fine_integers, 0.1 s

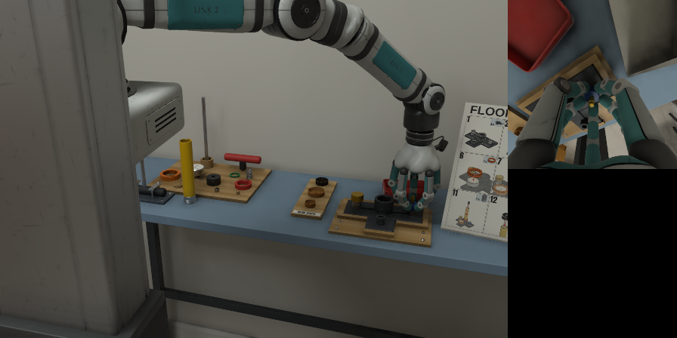R 562 -497 811, 0 0 -100, -100 0 0, 24, tips 0 -21 147, 19 -7 146, 12 15 147, -10 17 147, -21 -4 147. Base. Camera -592 -443 1356, 89 26 -38, 27 -96 -2
56240,-49741,81125,22215,-22213,37,2408,0,-2110,14683,1898,-653,14623,1194,1529,14710,-1009,1684,14690,-2056,-352,14744,0,0,0

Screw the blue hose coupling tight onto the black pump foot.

56230,-49729,81114,22206,-22224,34,3040,0,-2510,14583,2298,-753,14523,1394,1829,14610,-1309,1984,14590,-2356,-551,14644,1,-3,0
